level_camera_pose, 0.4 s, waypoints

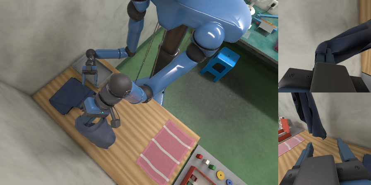R -277 871 396, 4 14 -99, -100 1 -4, 70. L -173 531 75, -65 60 -46, 62 77 14, 7. Base. Camera 1178, 7 93 36, 100 -8 0
R431718349504514401400501496070 L457633269435560454562577514007 B500500500

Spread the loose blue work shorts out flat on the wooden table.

R431718349504514401400500496070 L454634265444570457565570529007
